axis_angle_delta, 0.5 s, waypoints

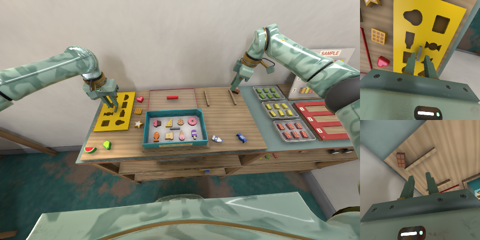R 614 -302 90, 5 14 -99, -93 38 1, 30. L 556 282 65, 0 0 -100, 0 100 0, 22. Base. Camera 159 -5 487, 56 -4 -83, -7 -100 0

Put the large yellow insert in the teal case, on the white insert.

right position: 2.8 -4.9 -2.8; rotation: 0.16 -0.12 -0.98 17.6
left position: 0.0 0.0 0.0; rotation: 0.47 0.84 0.26 0.1
base: 0.0 0.0 0.0
